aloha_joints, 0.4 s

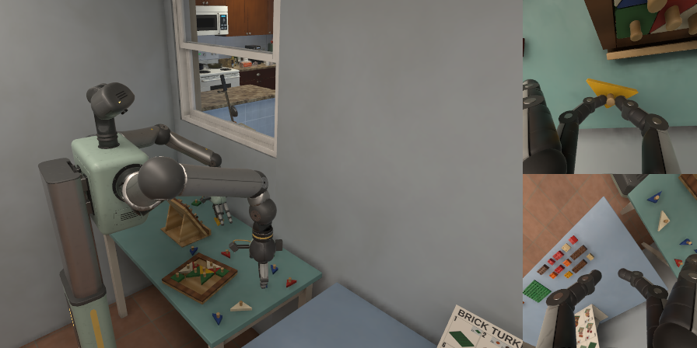R joints 24 124 -36 123 -66 21 50, 299 -542 344, 0 -1 -100, 50 87 -1, 24, tips 0 -21 145, 23 103 129, 0 20 147, -23 103 129. L joints 86 31 -117 73 -58 8 38, 593 231 90, -1 -7 -100, 11 99 -7, 10, tips 0 16 145, 23 -99 133, 0 -11 147, -23 -99 133. Torso joints 817. Base. Camera -247 -1268 1091, 54 73 -41, 80 -59 1
[1.498, 0.533, -2.046, 1.276, -1.017, 0.136, 0.671, 0.08, 0.000, 0.016, 0.145, 0.023, -0.099, 0.133, 0.000, -0.011, 0.147, -0.023, -0.099, 0.133, 0.421, 2.162, -0.630, 2.146, -1.158, 0.364, 0.872, 0.19, 0.000, -0.021, 0.145, 0.023, 0.103, 0.129, 0.000, 0.020, 0.147, -0.023, 0.103, 0.129, 0.817, 0.000, 0.000, 0.000]

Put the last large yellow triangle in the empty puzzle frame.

[1.441, 0.471, -1.932, 1.531, -1.083, -0.066, 1.116, 0.00, 0.000, 0.014, 0.144, 0.023, -0.099, 0.133, 0.000, -0.007, 0.145, -0.023, -0.099, 0.133, 0.422, 2.162, -0.630, 2.146, -1.158, 0.364, 0.872, 0.19, 0.000, -0.022, 0.145, 0.023, 0.103, 0.129, 0.000, 0.020, 0.147, -0.023, 0.103, 0.129, 0.817, 0.000, 0.000, 0.000]
